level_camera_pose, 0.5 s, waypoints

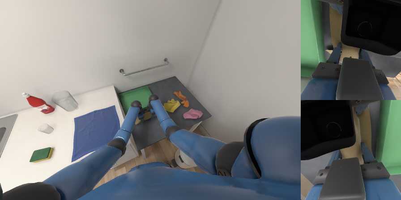R 5 838 481, -10 99 -3, -42 -1 91, 61. L -84 837 439, 10 99 5, 42 1 -91, 55. Base. Head -10 52. Camera 1635, 0 79 61, 100 0 0
R501709370490599497458499591061 L479709360510599505542501409055 B500500500 E500500

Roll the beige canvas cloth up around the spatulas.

R502707369490599496458499591059 L479707359509600504542500409054 E498500
